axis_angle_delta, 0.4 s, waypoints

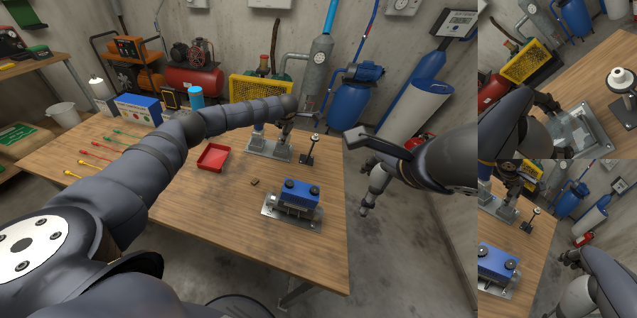R 445 -95 262, 0 0 -100, 100 0 0, 96, tips 15 -12 123, 21 106 124, 4 106 125, -13 107 122, -28 104 102. L 739 151 100, -1 0 -100, -99 -15 1, 47, tips 14 -11 124, 24 -72 126, 6 -73 125, -10 -43 56, -22 -42 51. Base. Camera 120 38 585, 61 33 -72, 47 -88 0

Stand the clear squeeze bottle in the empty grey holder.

right position: -0.1 0.0 0.0
left position: 0.0 0.0 0.0; rotation: -0.03 0.99 0.15 0.2; gripper: 6.4; thumb: 0.0 0.8 0.0; index: 0.0 -1.3 0.0; middle: 0.0 -1.2 0.0; ring: 0.0 0.1 0.2; little: 0.1 0.0 0.0
base: 0.0 0.0 0.0
